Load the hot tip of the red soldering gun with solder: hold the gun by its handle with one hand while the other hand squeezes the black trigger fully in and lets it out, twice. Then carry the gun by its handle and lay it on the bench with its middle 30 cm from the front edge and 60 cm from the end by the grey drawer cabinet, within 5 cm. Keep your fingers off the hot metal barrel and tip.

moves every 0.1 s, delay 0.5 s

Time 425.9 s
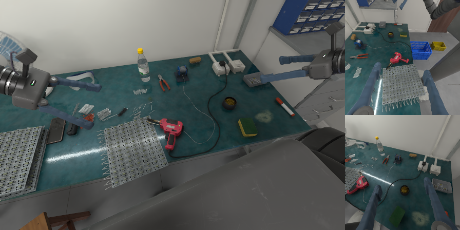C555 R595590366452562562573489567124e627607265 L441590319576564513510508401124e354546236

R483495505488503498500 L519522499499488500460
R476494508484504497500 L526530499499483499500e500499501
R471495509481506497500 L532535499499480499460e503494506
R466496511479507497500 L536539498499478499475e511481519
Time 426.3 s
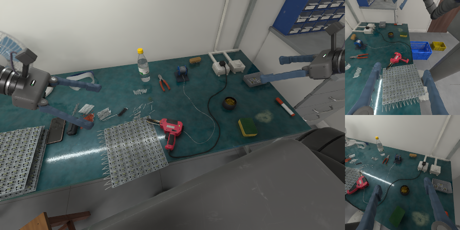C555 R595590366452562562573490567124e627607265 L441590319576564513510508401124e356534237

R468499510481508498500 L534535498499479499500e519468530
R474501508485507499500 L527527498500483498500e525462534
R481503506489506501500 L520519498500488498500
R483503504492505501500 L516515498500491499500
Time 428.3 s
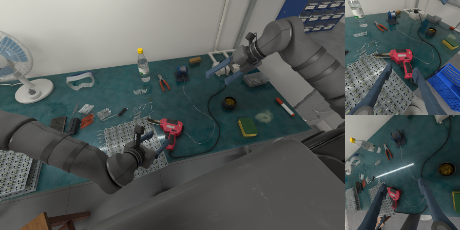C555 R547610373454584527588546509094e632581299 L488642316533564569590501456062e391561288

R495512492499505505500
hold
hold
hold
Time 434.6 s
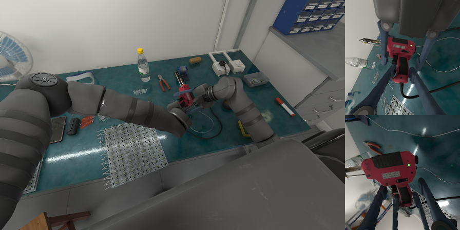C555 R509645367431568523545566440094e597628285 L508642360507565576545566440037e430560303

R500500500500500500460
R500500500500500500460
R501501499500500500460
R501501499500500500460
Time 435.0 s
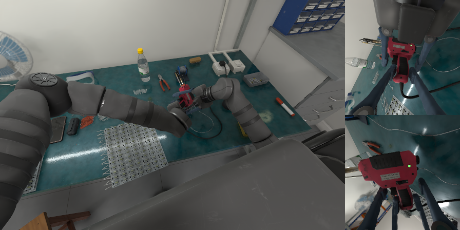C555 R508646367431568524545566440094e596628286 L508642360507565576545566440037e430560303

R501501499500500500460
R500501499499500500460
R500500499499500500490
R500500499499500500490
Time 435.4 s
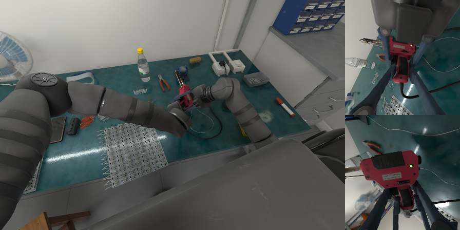C555 R508646367431568524545566440054e596628286 L508642360507565576544566439037e430560303

R501499499499500500490
hold
hold
R500500500
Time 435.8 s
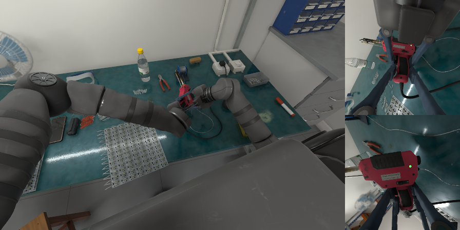C555 R508646367431568524545567440038e596629285 L508642360507565575544566439037e430560303

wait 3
R501500499500501500535
hold
hold
R500500500499500500500
hold
hold
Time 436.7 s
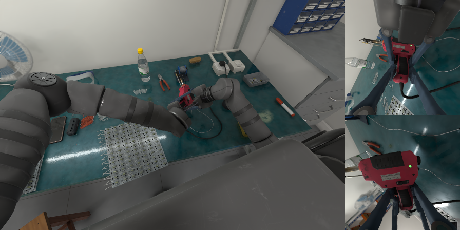C555 R508646367431568524545567440037e596628286 L508642360507565575544566439037e430560303

L501499500
R500499500500500500460
R500499500500500500460
R500499500500500500460
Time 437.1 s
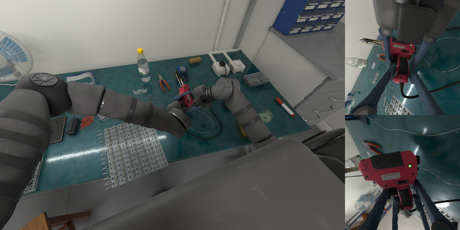C555 R508646367431568524545566440072e596629285 L507642361507565576545566440037e430560303

hold
R500500500500500500460
R500501499500500500490
R501500499500500500490
R501500499500500500490
R501500500499500500490
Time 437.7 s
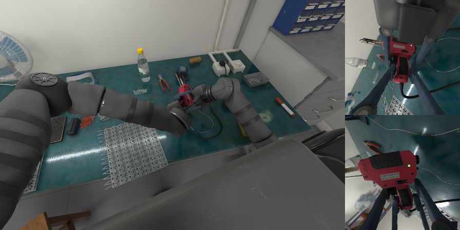C555 R508646367431568523545566440060e596628286 L508642361507565576545566440037e430560303

hold
hold
hold
hold
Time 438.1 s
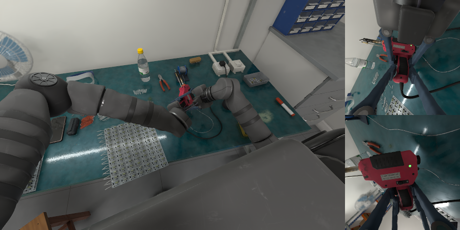C555 R508646367431568524545567440038e596629285 L508642360507565576545566439037e430560303

hold
R500500499500500500540
R500500499500500500540
R500500499500500500540
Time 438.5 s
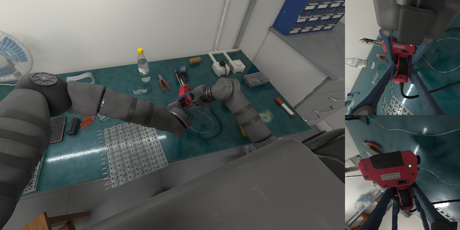C555 R508646367431568523545566440038e596628286 L508642360507565575545566439037e430560303

R501501499499500500540
R500500500500500500524
hold
R500500500
hold
R504496499
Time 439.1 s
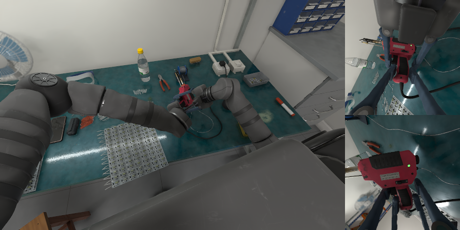C555 R508646367431568523545566440078e597628285 L507642361507565576545566440037e430560303

R510490497
R519481494e513494495
R527473491
R534467490
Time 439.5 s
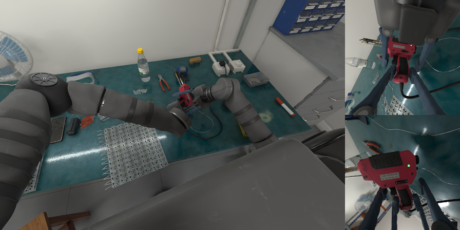C555 R508646367431568523545566440095e597628286 L508642361507565576545566440037e430560303

R539464491
R543463496 L502500500500500498500
R545465503 L505502501499499494500
R546467510 L509503503497498490500
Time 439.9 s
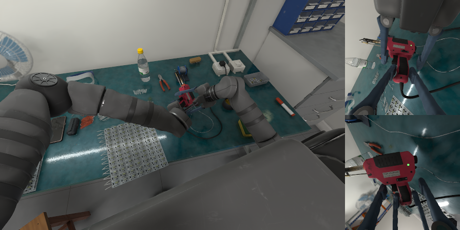C555 R512642366431568524545566440095e599627285 L508642361507565576545566440037e430560303

R546469517 L513504504496497486500
R545471520e518478511 L516504506495497483500
R542474520 L518505505494496481500
R536478518 L519506505493496480500
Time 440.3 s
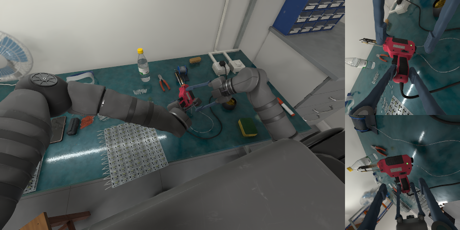C555 R524632364431568524545566440095e608622283 L508642361507565576545566440037e430560303

R529482515 L520506506493496479500
R520488511 L520506506493496479500
R511493506 L519506506494496479500
L520507505494496479500
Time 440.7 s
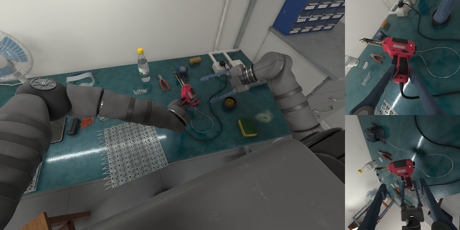C555 R541620369431568523545566440095e617614285 L512644362516567572557554438037e428563303

L520510505493496479500
L518516506494496481500
L516525505494497483500
L512532503496497487500
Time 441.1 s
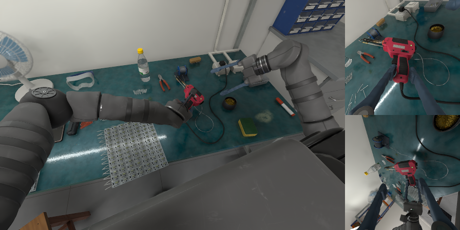C555 R551614374431568523545566440095e621608288 L519646364528569567570532437037e426569301

L507534502
L503529500
L500522500
L499514500
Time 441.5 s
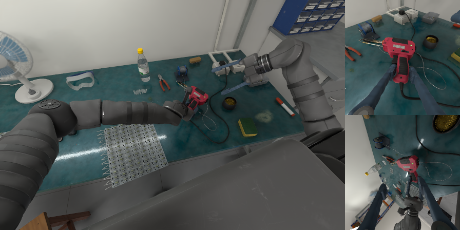C555 R551613374431568523545566440095e621607289 L526650366541566563578510439037e425577299

hold
hold
hold
hold
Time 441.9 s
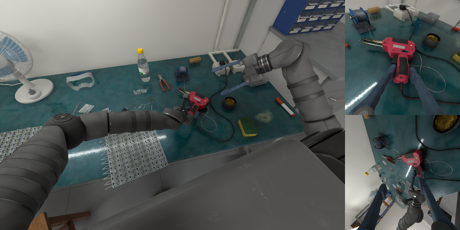C555 R551613374431568523545566440095e621607289 L528661367546564562580501440037e427588296

L500501500499500500533
hold
hold
hold
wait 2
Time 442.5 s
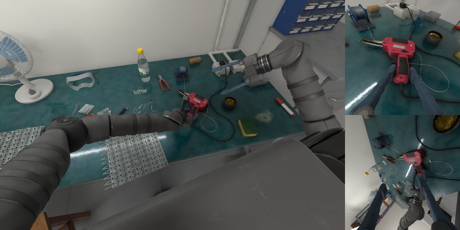C555 R551613374431568523545566440095e621607289 L528664367546563562580501440037e428590295

hold
hold
L499496498
L496489494
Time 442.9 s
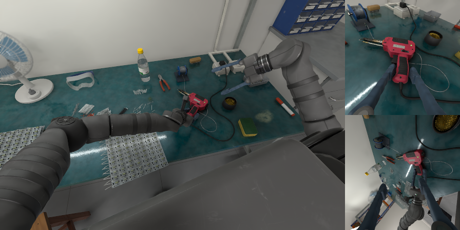C555 R551613374431568523545566440095e621607289 L528664367546564562580501440053e428590295

L492479490
L489471485e476489500
L487465482
L485461480
L485460479
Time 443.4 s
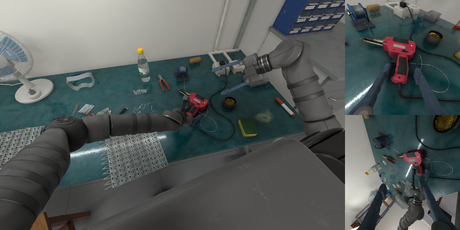C555 R551613374431568523545566440095e621607289 L528664367546564562580501440070e428590295

L485461480
L487466482
L489472486
L493481491
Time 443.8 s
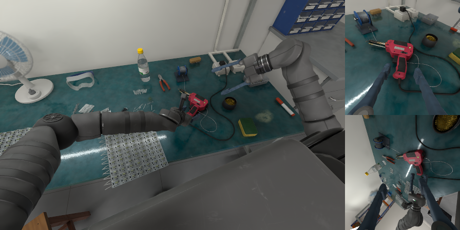C555 R551613374431568523545566440095e621607289 L525657363546564562580501440070e421586295

hold
hold
hold
hold
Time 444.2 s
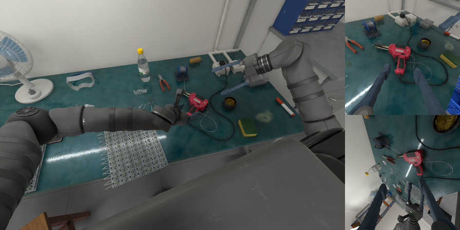C555 R551613374431568523545566440095e621607289 L520642356546564562580501440070e412579295

hold
L500500499
hold
hold
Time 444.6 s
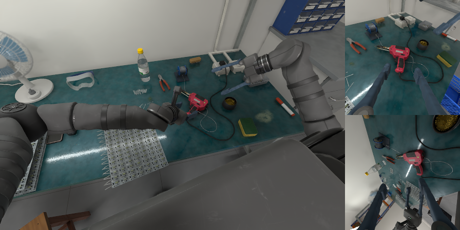C555 R551613374431568523545566440095e621607289 L518637353546564562580501440070e409576295

hold
hold
hold
hold
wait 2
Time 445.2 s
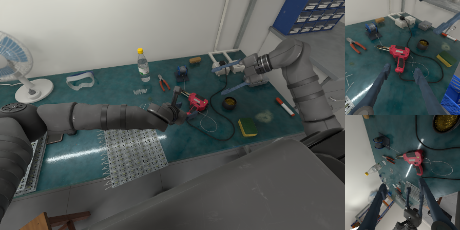C555 R551613374431568523545566440095e621607289 L518637353546564562580501440070e409576295

hold
hold
hold
hold
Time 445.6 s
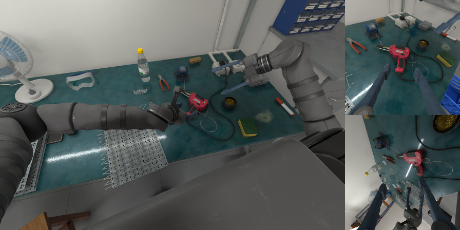C555 R551613374431568523545566440095e621607289 L518637353546564562580501440070e409576295

hold
hold
hold
hold
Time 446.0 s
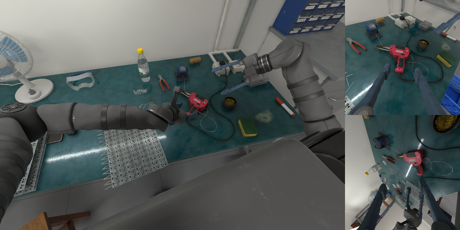C555 R551613374431568523545566440095e621607289 L518637353546564562580501440070e409576295

done
